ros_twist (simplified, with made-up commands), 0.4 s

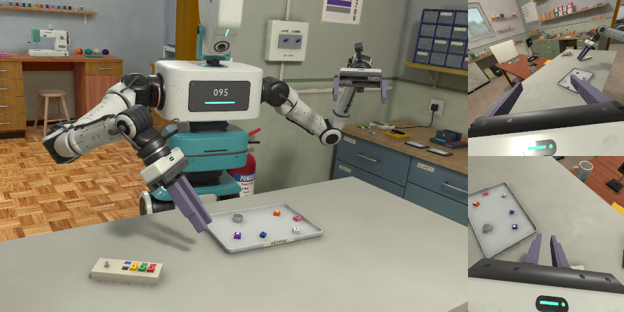R 594 -213 86, 39 49 -78, 79 -61 0, 24. L 358 361 308, 76 -58 -30, -62 -78 -6, 128. Base. Camera 1401 -536 518, -86 41 -30, 41 91 7

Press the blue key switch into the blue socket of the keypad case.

right_twist: {linear: {x: -0.046, y: 0.214, z: -0.003}, angular: {x: -0.01, y: -0.01, z: -0.21}}
right_gripper: {position: 0.024}
left_twist: {linear: {x: 0.000, y: 0.000, z: 0.000}, angular: {x: 0.00, y: 0.00, z: 0.00}}
left_gripper: {position: 0.128}
cmd_vel: {linear: {x: 0.000, y: 0.000}, angular: {z: 0.000}}
